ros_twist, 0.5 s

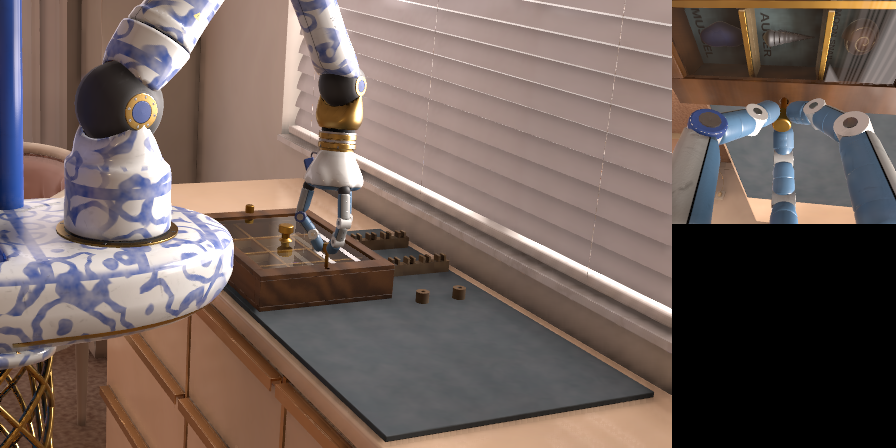R 426 101 104, -9 -14 -99, 86 -50 -1, 10, tips 0 -13 145, 9 6 146, -14 7 145. Base. Camera -324 -1386 614, 44 86 -27, 90 -44 7

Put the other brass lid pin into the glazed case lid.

twist: {linear: {x: 0.000, y: -0.001, z: -0.003}, angular: {x: 0.03, y: -0.02, z: 0.00}}
gripper: {position: 0.000}
thumb: {thumb_x: 0.000, thumb_y: 0.000, thumb_z: 0.000}
index: {index_x: 0.000, index_y: 0.000, index_z: 0.000}
middle: {middle_x: 0.000, middle_y: 0.000, middle_z: 0.000}
cmd_vel: {linear: {x: 0.000, y: 0.000}, angular: {z: 0.000}}
